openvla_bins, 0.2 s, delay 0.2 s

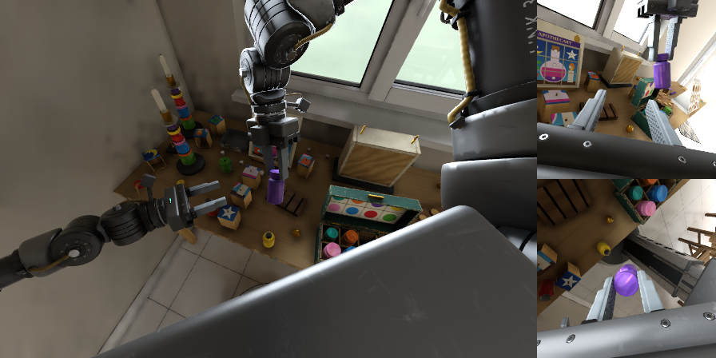R 20 -17 451, 13 88 46, 69 25 -68, 32. L -130 37 497, 90 -30 31, 43 57 -70, 58. Base. Head -20 54. Camera 659, 0 -58 -81

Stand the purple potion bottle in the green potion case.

128 128 128 128 128 128 3 128 128 128 128 128 128 134 124 128 126 128 128
